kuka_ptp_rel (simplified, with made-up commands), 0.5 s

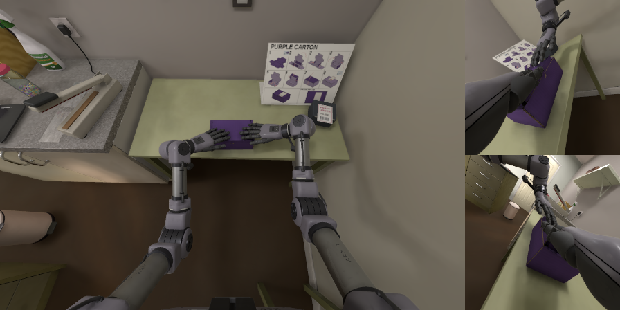R joints 34 4 72 58 -92 -72, 588 -132 832, 5 31 -95, 16 94 31, 29, tips 56 104 74, 30 143 97, 5 153 102, -20 145 97, -44 122 85. L joints 16 -6 97 37 -79 -50, 555 93 824, 16 -26 -95, -56 77 -30, 30, tips 56 -103 74, 30 -144 96, 5 -154 101, -20 -145 98, -44 -122 85. Torso joints 421. Base. Head 0 66. Camera 220 0 1511, 41 0 -91, 0 -100 0

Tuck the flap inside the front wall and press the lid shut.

R: PTP_REL {A1 0.10, A2 -0.17, A3 -4.06, A4 -0.23, A5 2.18, A6 -3.31}
R: GRIP(29.2)
L: PTP_REL {A1 -0.44, A2 0.24, A3 -1.63, A4 0.49, A5 1.63, A6 -1.29}
L: GRIP(28.8)
